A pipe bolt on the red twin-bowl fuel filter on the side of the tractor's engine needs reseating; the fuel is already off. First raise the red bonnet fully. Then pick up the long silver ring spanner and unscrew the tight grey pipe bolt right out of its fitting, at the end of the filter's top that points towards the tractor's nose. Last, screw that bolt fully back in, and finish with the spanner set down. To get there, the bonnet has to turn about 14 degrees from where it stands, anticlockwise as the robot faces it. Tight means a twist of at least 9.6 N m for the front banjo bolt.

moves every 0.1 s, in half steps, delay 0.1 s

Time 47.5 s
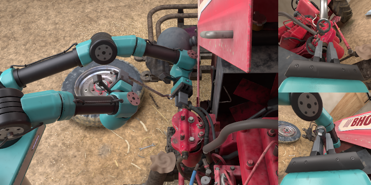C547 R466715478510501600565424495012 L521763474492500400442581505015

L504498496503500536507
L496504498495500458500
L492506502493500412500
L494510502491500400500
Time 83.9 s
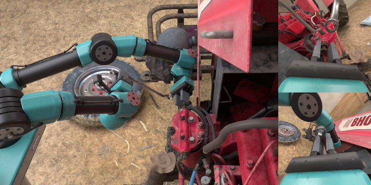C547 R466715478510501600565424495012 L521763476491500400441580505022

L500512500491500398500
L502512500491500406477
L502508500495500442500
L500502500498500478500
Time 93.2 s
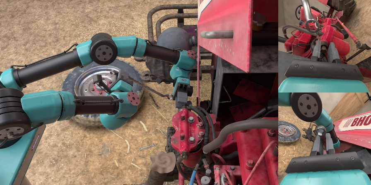C547 R466715478510501600565424495012 L521764475492500400467594502022

L508490500509500596477
L502498500502500534500
L496504500495500456500
L494508500493500412500
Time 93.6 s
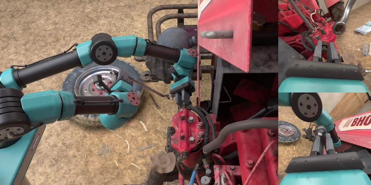C547 R466715478510501600565424495012 L522763475492500400422562507016

L494510500491500398500
L496512500490500396500
L498512500490500396500
L500512500493500404510
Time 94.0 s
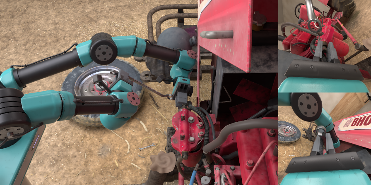C547 R466715478510501600565424495012 L521765475492500400481598501015

L500504500498500472507
L500494500505500554500
L500488500509500594500
L502488500509500602500
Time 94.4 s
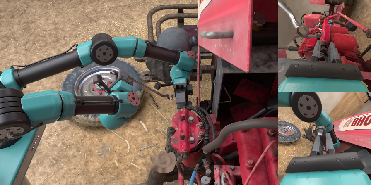C547 R466715478510501600565424495012 L521765475492500400501600500022

L504490500509500602500
L508490498509500602500
L508492498507500588477
L500498500500500520500
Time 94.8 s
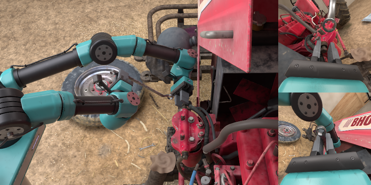C547 R466715478510501600565424495012 L522763475492501400431573506022

L494504500495500444500
L494508500491500406500
L494510500491500398500
L496512500491500398500
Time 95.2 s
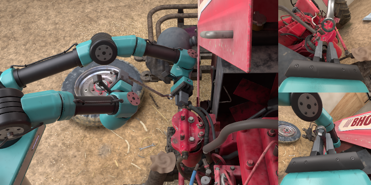C547 R466715478510501600565424495012 L521764475492500400448586504015

L498512500490500394500
L500510500493500414510
L500502500500500490507
L498494500507500566500
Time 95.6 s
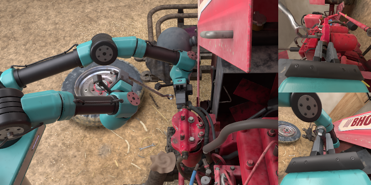C547 R466715478510501600565424495012 L521766475492500400519598498019

L500488500509500596500
L504488500509500602500
L506488500507500602500
L506490500507500602500
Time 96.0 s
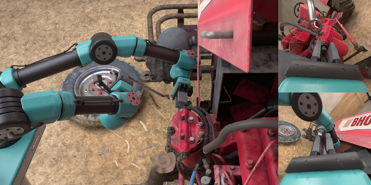C547 R466715478510501600565424495012 L521764475492500400460592504022

L506494500507500578477
L500500498500500502500
L494506500493500434500
L494508500491500404500
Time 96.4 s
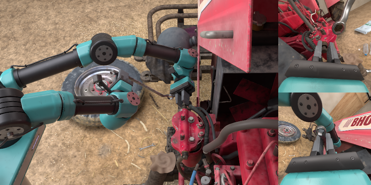C547 R466715478510501600565424495012 L522763475492500400424565506016

L494510500491500398500
L496512500491500398500
L500512500490500394500
L500510500495500426510
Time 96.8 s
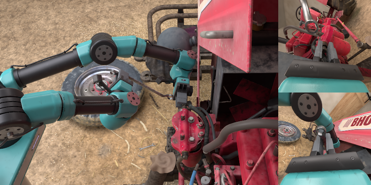C547 R466715478510501600565424495012 L521765475492500400488599501015

L500500500502500508507
L500492500507500576500
L502488500507500600500
L504488500509500602500
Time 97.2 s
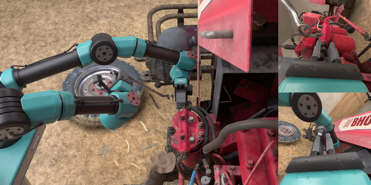C547 R466715478510501600565424495012 L521765475492500400493600501022

L506490498509500600500
L506490498509500602500
L504496500505500564477
L498500500498500486500
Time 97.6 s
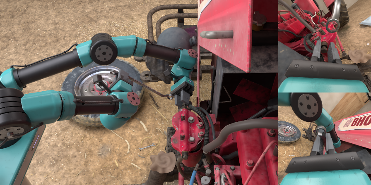C547 R466715478510501600565424495012 L522763475492500400426567506022

L496506500493500432500
L496504500495500444500
hold
L500500500500500496500
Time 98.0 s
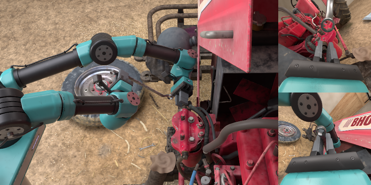C547 R466715478510501600565424495012 L521763475492500400444582505015

hold
hold
L498504500495500456500
L496510500493500414500
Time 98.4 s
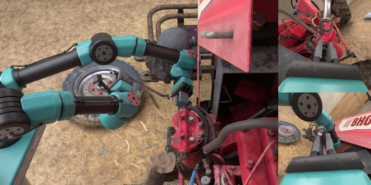C547 R466715478510501600565424495012 L521764475492500400448585504015

L498512500491500398500
L500512500490500396500
L500508500495500442510
L500498500502500524507
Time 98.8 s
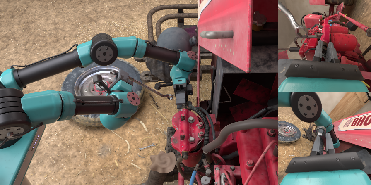C547 R466715478510501600565424495012 L521766475492500400518598498015

L500492500507500582500
L502488500509500602500
L504488500509500602500
L506488498509500602500
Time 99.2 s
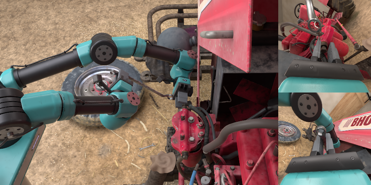C547 R466715478510501600565424495012 L521764475492500400461592503022

L508492498509500600477
L504496500505500550500
L498502500498500470500
L494506500493500416500
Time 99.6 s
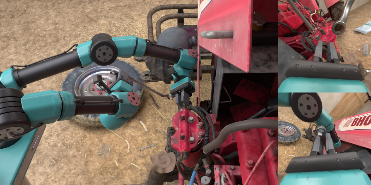C547 R466715478510501600565424495012 L522763475491500400423563507015

L494508500491500400500
L494510500491500398500
L496512500491500398500
L498512500491500398510
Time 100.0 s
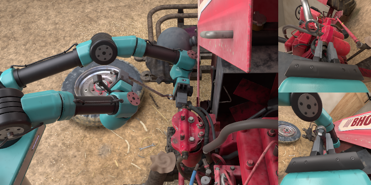C547 R466715478510501600565424495012 L521765475492500400486599501015

L500506500495500456507
L500496500503500540500
L500490500507500588500
L502488500509500602500
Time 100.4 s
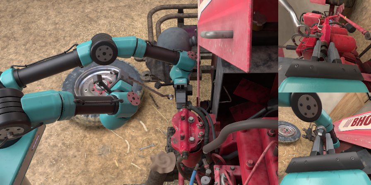C547 R466715478510501600565424495012 L521765475492500400495600500022

L504488500509500602500
L506490500510500604500
L508492500509500596477
L504498500502500534500
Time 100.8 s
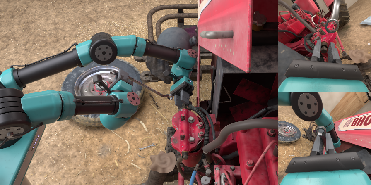C547 R466715478510501600565424495012 L522763475492500400427569506022

L496504500495500456500
L494508500491500410500
L494510500491500398500
L496512500491500398500
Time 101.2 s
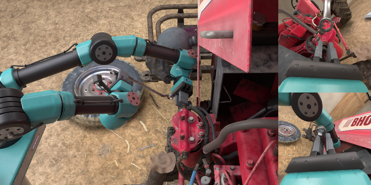C547 R466715478510501600565424495012 L521764475492500400453588504015

L498512500490500396500
L500512498493500406510
L500504498498500472507
L500494500505500552500
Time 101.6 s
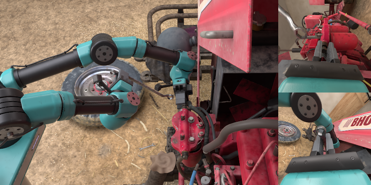C547 R466715478510501600565424495012 L521766475492500400520598498021

L500488500509500594500
L502488500510500604500
L504490500509500602500
L508490500509500602500
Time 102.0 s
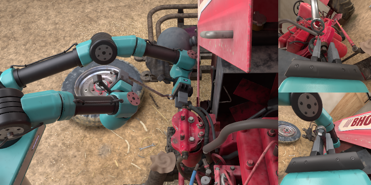C547 R466715478510501600565424495012 L521764475492500400454589504022

L508492498507500588477
L502498500500500518500
L496504500495500442500
L494508500491500406500
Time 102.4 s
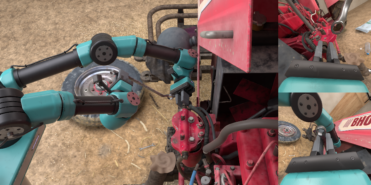C547 R466715478510501600565424495012 L522763475492500400427568506015

L494510500491500398500
L496510500491500398500
L498512500490500396500
L500510500493500414510
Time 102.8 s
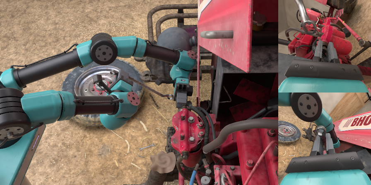C547 R466715478510501600565424495012 L521765475492500400494600500015

L500502500500500490507
L498494500505500564500
L500488500507500596500
L504488500509500602500
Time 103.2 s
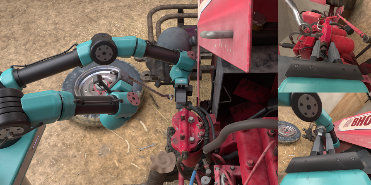C547 R466715478510501600565424495012 L520765475492500400488599501025

L506488500510500604500
L506490498509500602500
L506494498507500576477
L500500500500500502500
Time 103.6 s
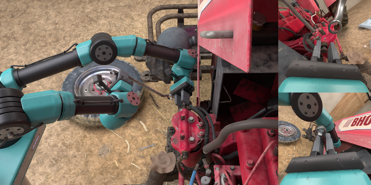C547 R466715478510501600565424495012 L522763475492500400424564506018

L496506500493500434500
L494510500491500404500
L496510500491500398500
L498512500490500394500
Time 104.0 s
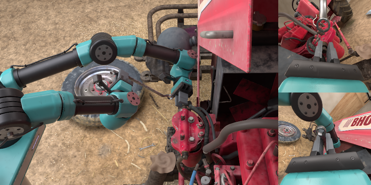C547 R466715478510501600565424495012 L521764475492500400460592503015

L500512500490500396500
L500510500493500426510
L500500500500500504507
L500492500507500574500
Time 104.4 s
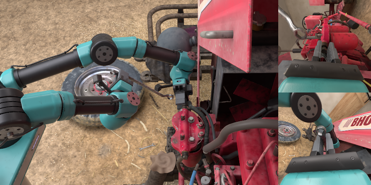C547 R466715478510501600565424495012 L521766475492500400517598498023

L502488500509500600500
L504490500509500602500
L506490500509500602500
L506490500509500602500
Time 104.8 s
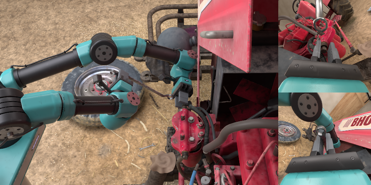C547 R466715478510501600565424495012 L521764475492500400448585504022

L504494498505500564477
L500500500498500486500
L494506500493500426500
L494510500491500402500
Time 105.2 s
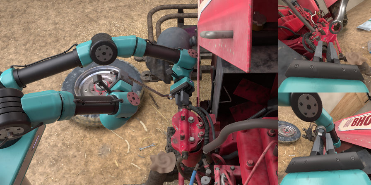C547 R466715478510501600565424495012 L521763475492500400432573506015

L496512500490500396500
L498512500490500396500
L500512500490500396500
L500508500495498440510
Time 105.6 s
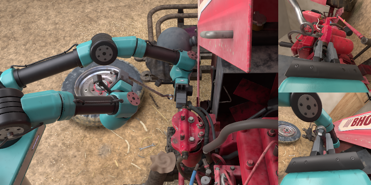C547 R466715478510501600565424495012 L521765475491500400502600500015

L500498500502498524507
L500492500507500582500
L502488500509500600500
L504488500510500604500
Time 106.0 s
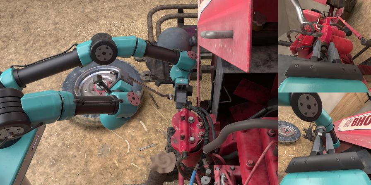C547 R466715478510501600565424495012 L521765475492500400480598502022

L506488500509500602500
L508490498509500602477
L504496498505500550500
L498502498496500470500
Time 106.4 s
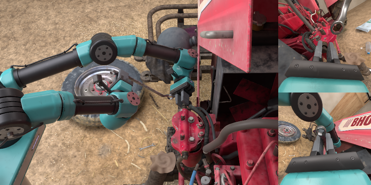C547 R466715478510501600565424495012 L522763475492501400420560507016

L494506500493500430500
L496504500495500450500
hold
hold
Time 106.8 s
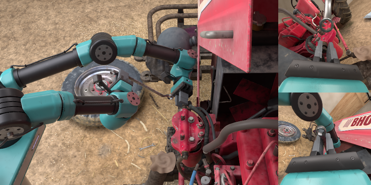C547 R466715478510501600565424495012 L521763475492500400445583505015

L498504498495500458500
L496510498493500414500
L498512498491500398500
L500512498490500396500
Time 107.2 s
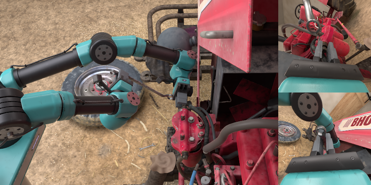C547 R466715478510501600565424495012 L521765475492500400483599501015

L500508498495500442510
L500498500502500526507
L500492500507500582500
L502488500509500600500
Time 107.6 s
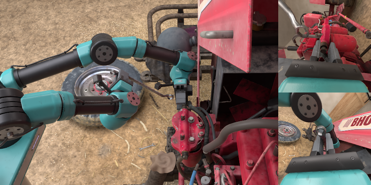C547 R466715478510501600565424495012 L521765475492500400499600500022

L504488500510500604500
L506488500509500602500
L508490500509500600477
L504496498505500550500
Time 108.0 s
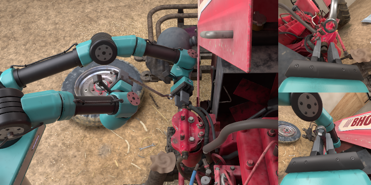C547 R466715478510501600565424495012 L522763475492500400430571506019

L498502500496500470500
L494506500491500418500
L494508500491500400500
L494510500491500398500
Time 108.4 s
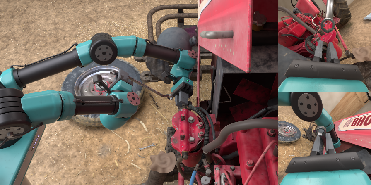C547 R466715478510501600565424495012 L521764475492500400450586504015

L498512500490500396500
L500512500491500398510
L500506500497500456507
L498496500505500540500
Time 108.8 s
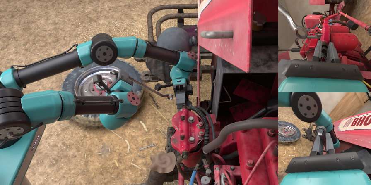C547 R466715478510501600565424495012 L521766475492500400520598498022

L500490500507500590500
L502490500509500602500
L504488498509500602500
L506488498509500600500
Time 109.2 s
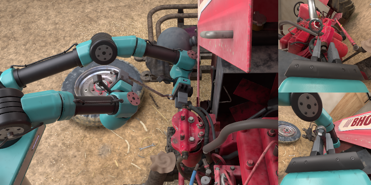C547 R466715478510501600565424495012 L521764475492500400458591504022

L508492500507500596477
L504498500503500536500
L496504500495500456500
L494508500493500410500
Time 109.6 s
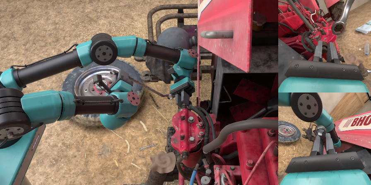C547 R466715478510501600565424495012 L522763475492500400425566506016

L494510500491500398500
L496510500491500398500
L498512500491500398500
L500512500493500406510
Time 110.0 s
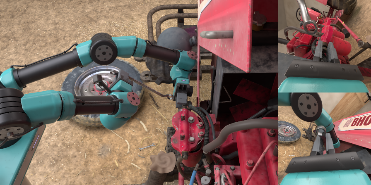C547 R466715478510501600565424495012 L521765475492500400491600501015

L500504500498500472507
L500494500505500554500
L500488500509500594500
L502488500509500602500
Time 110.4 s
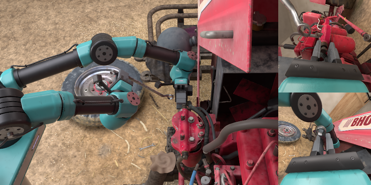C547 R466715478510501600565424495012 L521765475492500400491600501022

L504490500509500602500
L508490498509500602500
L508492498507500590477
L500498500500500520500
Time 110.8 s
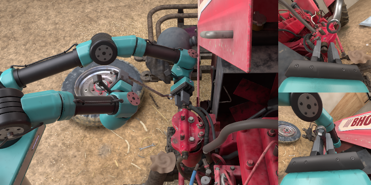C547 R466715478510501600565424495012 L522763475492500400425566507021

L494504500493500442500
L494508500491500406500
L494510500491500398500
L496510500491500398500
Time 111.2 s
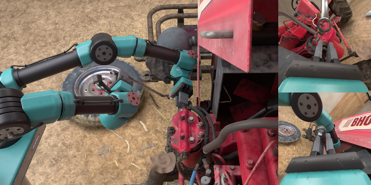C547 R466715478510501600565424495012 L521764475492500400457590504015

L498512500490500396500
L500510500493500414510
L500502500500500490507
L498494500505500566500
